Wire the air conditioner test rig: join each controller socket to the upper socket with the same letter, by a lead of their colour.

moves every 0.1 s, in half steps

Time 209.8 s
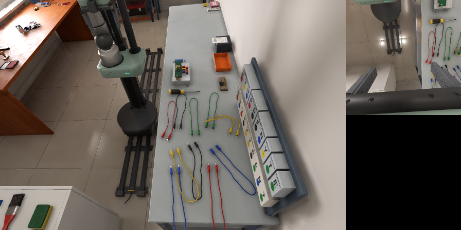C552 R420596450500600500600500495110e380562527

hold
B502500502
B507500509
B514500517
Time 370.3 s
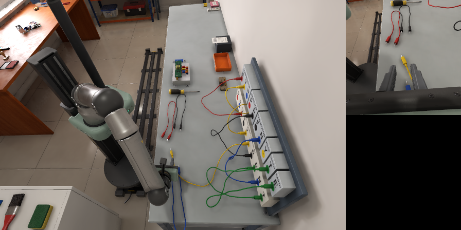C552 R475706347509557582599500489029e436611355

hold
hold
R503508524500496500500
R505518550500494500500
R507530560498494500500
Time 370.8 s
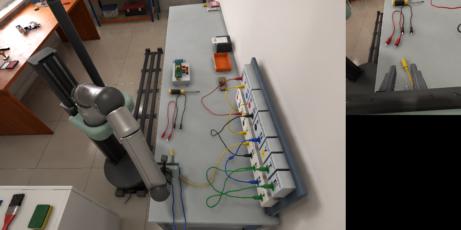C552 R476708352506557582600500492029e438610357

R505538558498494500500
R505548552500496500500
R506556542
R503550524
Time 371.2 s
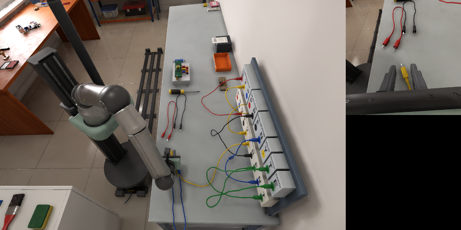C552 R477719363504557582600500495029e442613359

R501536512
R500522504
R500512500
hold
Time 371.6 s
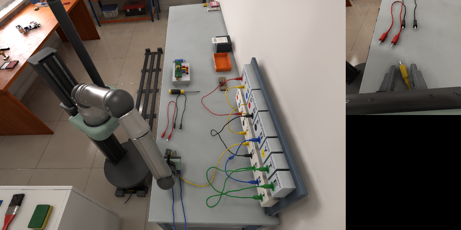C552 R477724365504557582600500495029e444616358

R500502500
R500502500500498500471
R500500500
R500500500500500500500
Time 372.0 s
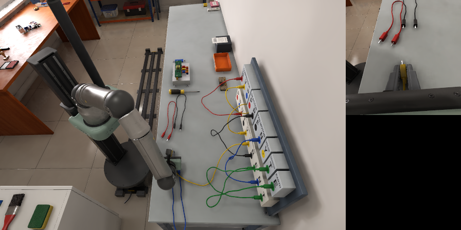C552 R477725365504557582600500496013e444617358

hold
hold
hold
R502474498
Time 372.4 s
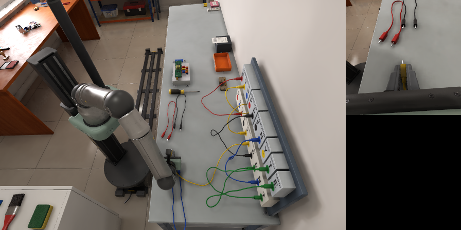C552 R477724365504557582600500495011e444617358

R504446496500502500500
R512418493500510500500
R525404487500522500500
R537404480500534500500
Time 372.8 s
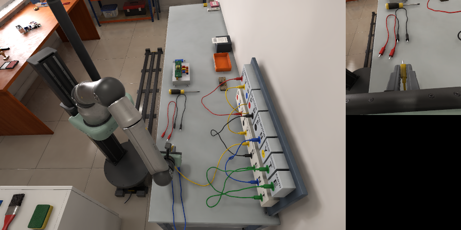C552 R481706363513558580599500483011e438605362

R545414477502542500500e469444524
R550424473502546500500
R554432471500548500500
R558438467500550500500
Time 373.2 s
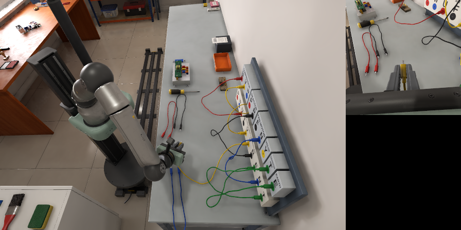C552 R493689356540558571587500450011e432594367

R560444465500550500500
R562448465500550498500
R564454466500550498500
R568458464498550500500
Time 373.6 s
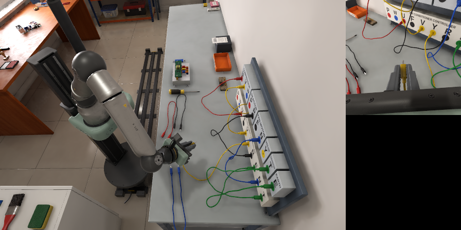C552 R507678349564557551562501422011e427586372

R570460462498550500500
R572464462500550500500
R576468460500548500500
R582472461498548500500
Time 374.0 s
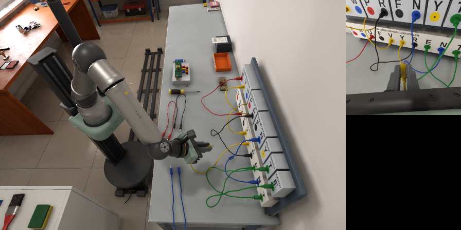C552 R523671340578558525529501404011e427583379

R586476463498548500500
R594482465498544500500
R602490466498540500500
R610498472498526500500
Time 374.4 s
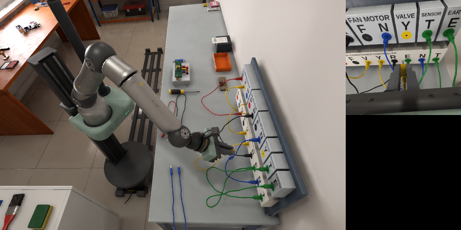C552 R541667333582558501501501400011e434586383

R609504480498510500500
R589510489
R558510495
R528506500
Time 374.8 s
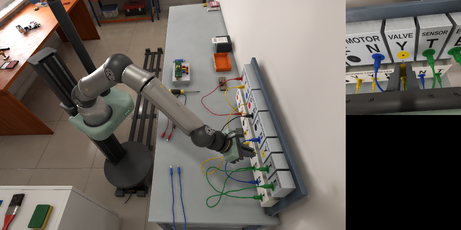C552 R561668331582558497496500400011e446598383

hold
R502500500
R500500500500500500500
hold
R500502500
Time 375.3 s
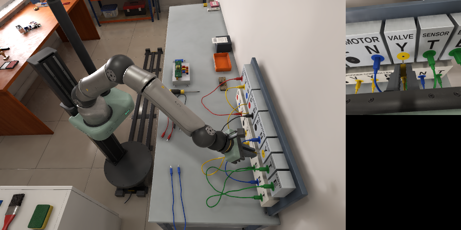C552 R561669331582558497496500400011e447599383

R506502498
R510502499
R510500499
R510498499
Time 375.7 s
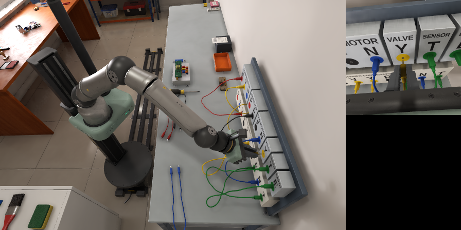C552 R563669330582558497496500400011e448601382

R512500501
R512502501
R512500501
R514502501
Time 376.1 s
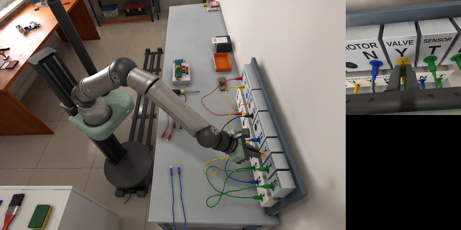C552 R565669330582558497496500400011e449602382

R514502501
R516502499
R518502499
R520502499
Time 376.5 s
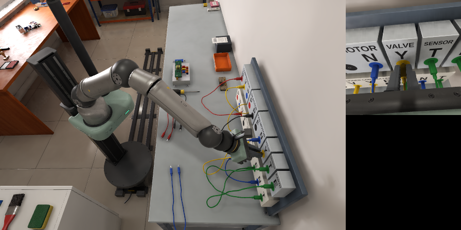C552 R566669330581558497497500400011e450604383

R520502499
hold
hold
R508502500
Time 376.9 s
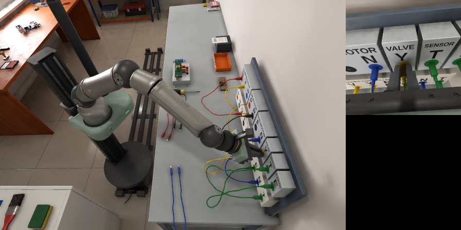C552 R567669330581558497497500400011e451605383

R502502500500502498514
R500502500
hold
hold
